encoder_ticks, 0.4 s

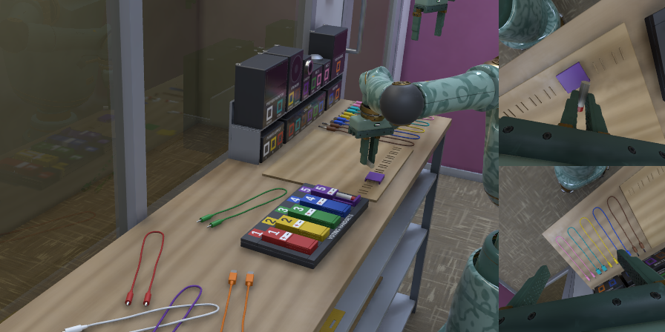R joints 139 39 -104 99 -99 117 -151, 480 -185 1109, 0 0 -100, 19 98 0, 110. L joints 102 75 -101 132 113 -98 58, 380 310 865, 0 -1 -100, 50 87 -1, 13. Torso joints 244. Base. Camera -379 1810 1555, 56 -73 -40, -78 -62 4
3635,2486,861,3170,918,3384,332,110,3209,2904,902,3552,3331,933,2703,13,244,0,0,2048

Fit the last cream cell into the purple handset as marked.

3635,2486,861,3170,918,3384,332,110,3189,3137,926,3478,3348,934,2701,8,244,0,0,2048
